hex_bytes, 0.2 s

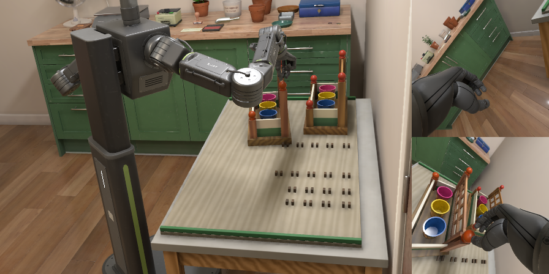R 220 628 1792, -1 100 0, 58 1 81, 16, tips 13 26 104, 20 54 105, 5 54 105, -8 34 56, -18 33 50. L -404 771 2311, -2 100 2, -53 1 -85, 16, tips 12 -25 105, 20 -53 106, 5 -54 105, -8 -34 56, -18 -33 50. Base. Camera 910, -4 43 90, 99 10 0

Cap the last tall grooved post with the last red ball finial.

7D77AA7E1800800800E188028458097FF7BC7FE8007C3805800800800800800800800800800800800800CED800800800800800800800800800800800800800800800800800800
